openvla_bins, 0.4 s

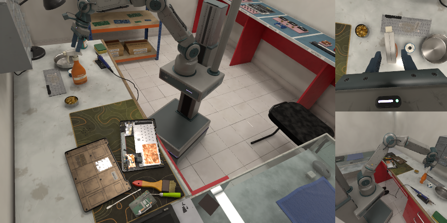R -503 -352 1147, -43 80 41, -64 -60 48, 47. Base. Camera 1615, 12 -70 -71

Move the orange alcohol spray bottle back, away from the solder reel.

118 147 138 128 128 128 110 128 128 128
